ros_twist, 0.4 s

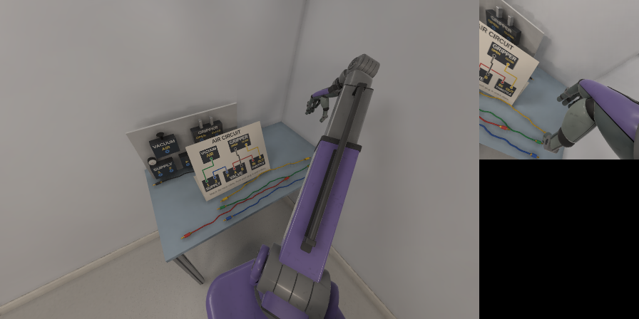R 510 -402 387, -9 3 -100, 99 6 -9, 67, tips 15 7 122, 21 88 123, 4 88 123, -12 88 120, -28 91 104. Base. Camera 30 140 775, 65 -26 -72, -37 -93 0

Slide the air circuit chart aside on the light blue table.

twist: {linear: {x: 0.146, y: 0.163, z: -0.054}, angular: {x: 0.02, y: 0.15, z: 0.13}}
gripper: {position: 0.052}
thumb: {thumb_x: 0.000, thumb_y: -0.002, thumb_z: 0.000}
index: {index_x: 0.000, index_y: -0.012, index_z: 0.001}
middle: {middle_x: 0.000, middle_y: -0.007, middle_z: 0.000}
ring: {ring_x: 0.000, ring_y: -0.008, ring_z: 0.000}
little: {little_x: -0.001, little_y: -0.009, little_z: 0.004}
cmd_vel: {linear: {x: 0.000, y: 0.000}, angular: {z: 0.000}}
